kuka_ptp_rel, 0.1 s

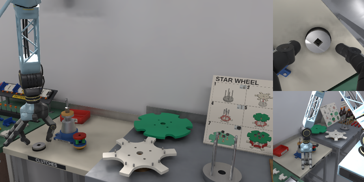R joints 8 38 23 130 -44 20 -78, 532 102 48, 0 0 -100, -65 76 0, 66, tips 0 -46 176, 30 123 159, 0 43 178, -30 125 157. Torso joints 536. Base. Camera -260 -703 595, 88 37 -29, 39 -92 1

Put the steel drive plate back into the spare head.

PTP_REL {A1 -0.94, A2 0.55, A3 -1.01, A4 -0.01, A5 -0.65, A6 -0.80, A7 0.77}
GRIP(65.6)
